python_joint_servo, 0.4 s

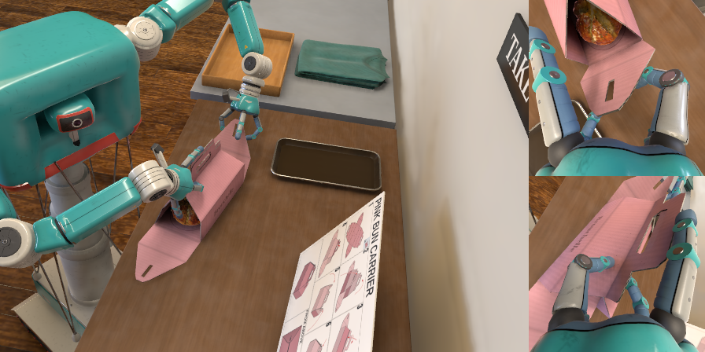R joints 61 17 -49 91 88 -67 53, 394 116 123, -21 74 -64, 96 28 1, 12, tips 0 -14 121, 88 0 115, 0 12 120, -87 0 116. L joints 58 111 -84 126 -51 39 -142, 317 379 86, 15 -52 -84, -82 -54 19, 47, tips 0 31 111, 95 0 110, 0 -30 111, -95 0 110. Torso joints 402. Base. Camera 1077 -527 975, -44 61 -66, 77 63 8
right.servo_j([1.065, 0.294, -0.860, 1.580, 1.530, -1.163, 0.923])
right.gripper.move(0.012)
right.move_thumb(0.000, -0.014, 0.121)
right.move_index(0.088, 0.000, 0.115)
right.move_middle(0.000, 0.012, 0.120)
right.move_ring(-0.087, 0.000, 0.116)
left.servo_j([1.019, 1.943, -1.465, 2.202, -0.887, 0.688, -2.471])
left.gripper.move(0.047)
left.move_thumb(0.000, 0.031, 0.111)
left.move_index(0.095, 0.000, 0.110)
left.move_middle(0.000, -0.030, 0.111)
left.move_ring(-0.095, 0.000, 0.110)
torso.move(0.402)
base.move(0.000, 0.000, 0.000)

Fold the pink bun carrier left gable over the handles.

right.servo_j([1.062, 0.292, -0.868, 1.572, 1.526, -1.165, 0.920])
right.gripper.move(0.000)
right.move_thumb(0.000, -0.013, 0.121)
right.move_middle(0.000, 0.009, 0.119)
left.servo_j([1.030, 1.936, -1.456, 2.210, -0.655, 0.657, -2.378])
left.gripper.move(0.048)
left.move_thumb(0.000, 0.030, 0.111)
left.move_index(0.096, 0.000, 0.109)
left.move_ring(-0.097, 0.000, 0.108)
